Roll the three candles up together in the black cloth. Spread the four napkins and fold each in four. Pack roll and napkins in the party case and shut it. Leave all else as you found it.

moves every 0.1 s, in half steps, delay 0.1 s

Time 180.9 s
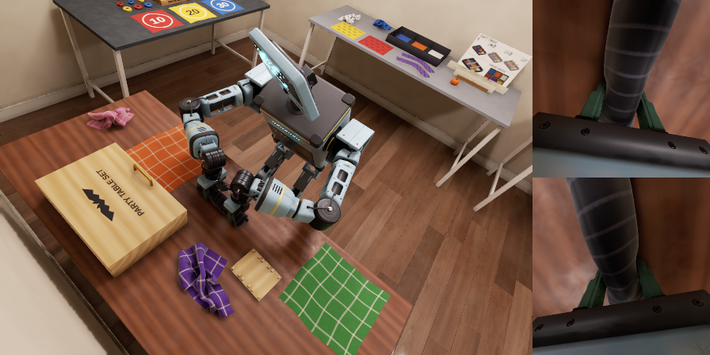C550 R493749430500600500434500425043e461704500 L519751407500600500566500575043e594704389

R500502500500500500497
hold
R500502500500500500497 L501502498500500500497
hold
hold
R500500500500500500497
R500502500500500500497
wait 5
R500500500 L500500500
hold
L500502500
R500502500
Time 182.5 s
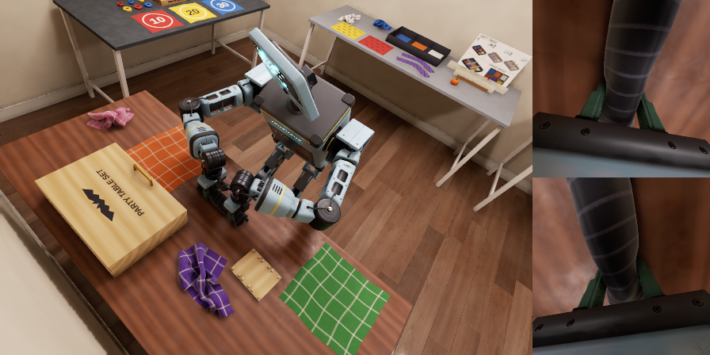C550 R493749430500600500434500425043e461704500 L519751407500600500566500575043e594704389

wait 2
R500502500500500500504 L500502500500500500504
hold
R498502499500500500504 L500502500500500500504
hold
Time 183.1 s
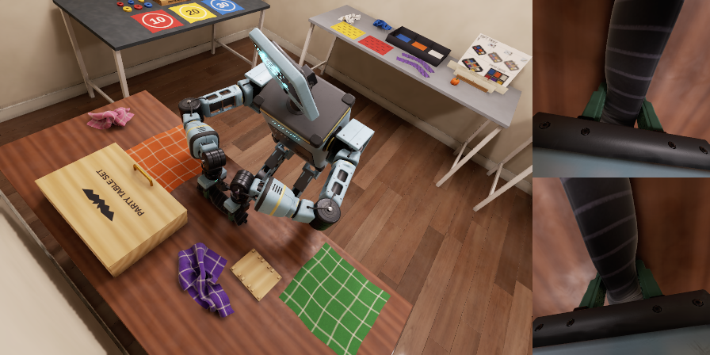C550 R493749430500600500434500425042e461704500 L519751407500600500566500575040e594704389

hold
R498500499 L500500500
R498498499 L500498500
R500496500 L500496500
R501492498 L500492500
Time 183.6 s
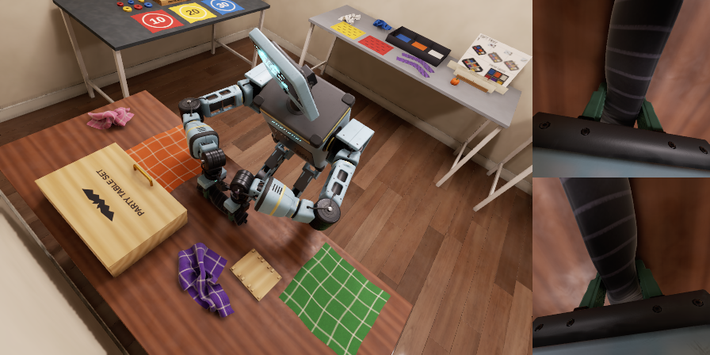C550 R492749430500600500434500425041e461704500 L519751407500600500566500575040e594704389

R500490500 L500490500
R500488500500500500504 L500488500500500500504
R500488500500500500504 L500488500500500500504
R500488500500500500504 L500488500
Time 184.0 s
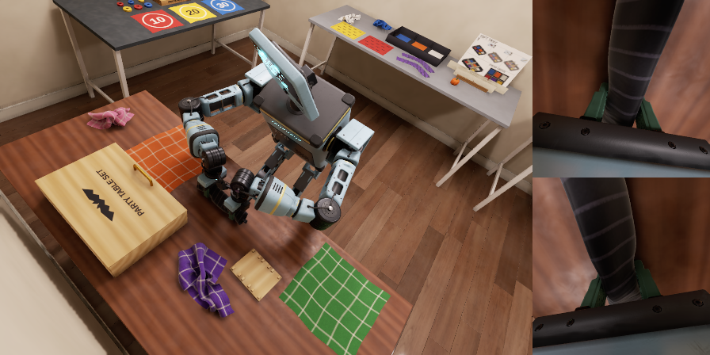C550 R492747430500600500434500425036e461703500 L519748407500600499566500575035e594703389

R500488500501500498504 L500488500500500500504
R501488498501500498504 L500488500500500500504
R501490498500500500504 L500490500500500500504
R500492500499500502504 L500492500500500500504
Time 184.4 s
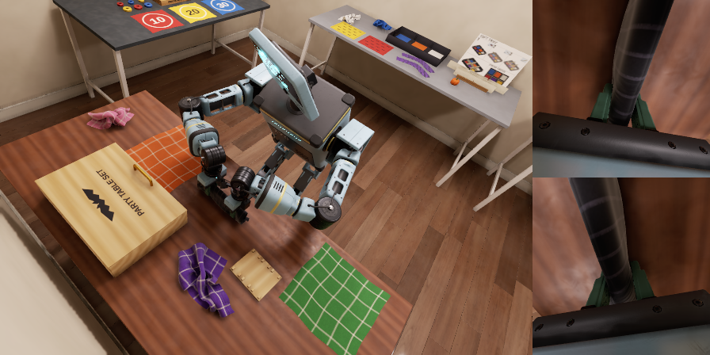C550 R493744430500600500434500425025e461702500 L519746407500600499566500575023e593702389

R500494500500500500504 L500492500500500500504
R500496500500502500504
L500498500
R500498500500500500500
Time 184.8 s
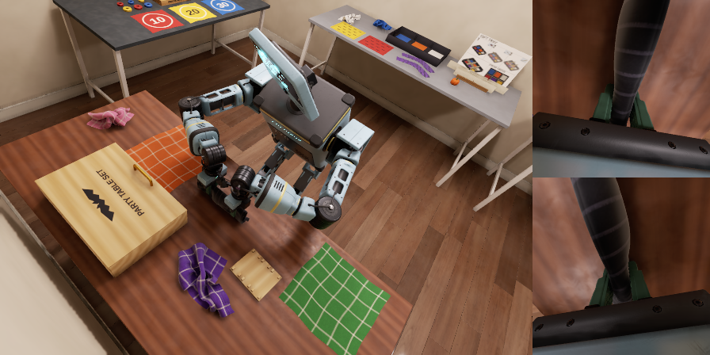C550 R493743430500600500434500425023e461701500 L519745407500600499566500575023e593701389

hold
hold
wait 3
R500498500 L500496500
R500494500 L500494500
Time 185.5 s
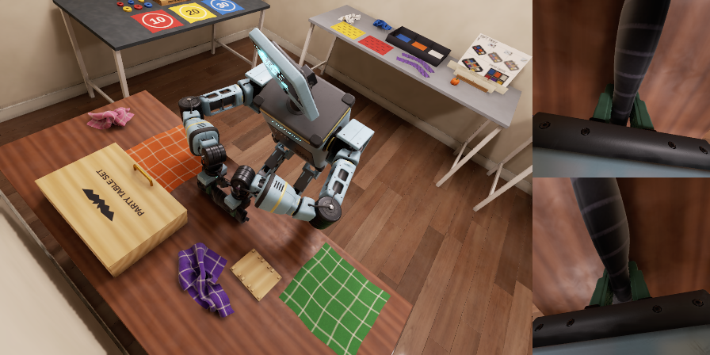C550 R493743430500600500434500425023e461701500 L519745407500600499566500575023e593701389

R500490500 L502490501
R502486501 L502486501
R502482501 L502480501
R501480503 L502478504
